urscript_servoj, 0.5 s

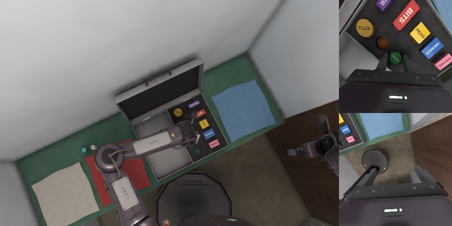R joints -6 132 18 121 -73 40 121, 388 -329 1134, 0 0 -100, 26 -97 0, 110. L joints 86 33 -106 104 -65 -16 135, 469 90 865, 19 -8 -98, -40 -92 -1, 41. Torso joints 750. Base. Camera 335 175 2110, 18 0 -98, 2 -100 0
servoj([-0.1029, 2.3070, 0.3155, 2.1046, -1.2673, 0.6965, 2.1158]) # right
rq_move(0) # right
servoj([1.5010, 0.5811, -1.8429, 1.8177, -1.1393, -0.2871, 2.3586]) # left
rq_move(161) # left
set_torso([0.750])
set_base([0.000, 0.000, 0.0000])

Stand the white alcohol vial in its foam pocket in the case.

servoj([-0.0965, 2.3146, 0.3163, 2.1011, -1.2697, 0.7074, 2.1130]) # right
servoj([1.6352, 0.7578, -1.7908, 1.9959, -1.2506, -0.1892, 2.3823]) # left
rq_move(168) # left
set_torso([0.746])
